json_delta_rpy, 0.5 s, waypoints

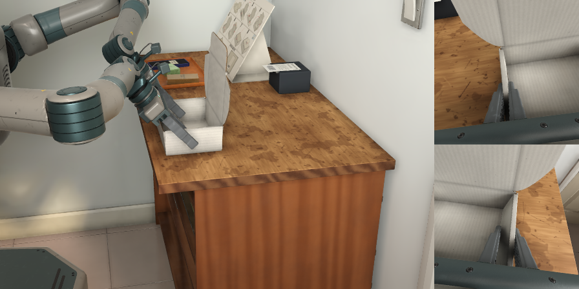R 641 -117 33, 64 12 -76, 17 -99 -1, 26. L 607 97 31, 64 11 -76, 17 -99 0, 9. Base. Camera 658 -1579 682, 3 91 -41, 100 -4 0

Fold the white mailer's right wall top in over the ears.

{"right": {"position": {"x": 1.1, "y": -7.6, "z": -4.4}, "rotation": {"roll": -0.8, "pitch": 0.5, "yaw": -0.2}, "grip": 0.08}, "left": {"position": {"x": 0.4, "y": -0.3, "z": -2.2}, "rotation": {"roll": 0.0, "pitch": 0.1, "yaw": 0.0}, "grip": 0.19}, "base": {"forward": -0.2, "left": 0.0, "turn_left": 0.0}}
